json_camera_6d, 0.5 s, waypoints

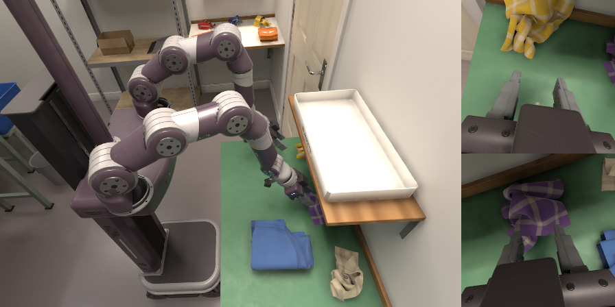R 283 157 925, 68 55 49, -10 73 -67, 46. L 217 -48 1074, 70 49 52, 0 73 -68, 48. Base. Camera 1653, -7 -68 -73
{"right": {"position": [0.283, 0.157, 0.925], "rotation": [0.730, -0.403, -0.553, -0.103, 0.734, -0.671], "gripper": 0.046}, "left": {"position": [0.217, -0.048, 1.074], "rotation": [0.715, -0.479, -0.510, 0.004, 0.731, -0.682], "gripper": 0.048}, "base": [0.000, 0.000, 0.000]}

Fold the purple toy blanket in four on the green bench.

{"right": {"position": [0.322, 0.213, 0.929], "rotation": [0.733, -0.343, -0.587, -0.185, 0.730, -0.658], "gripper": 0.042}, "left": {"position": [0.254, 0.036, 1.037], "rotation": [0.715, -0.505, -0.484, 0.051, 0.728, -0.684], "gripper": 0.044}, "base": [0.000, 0.000, 0.000]}
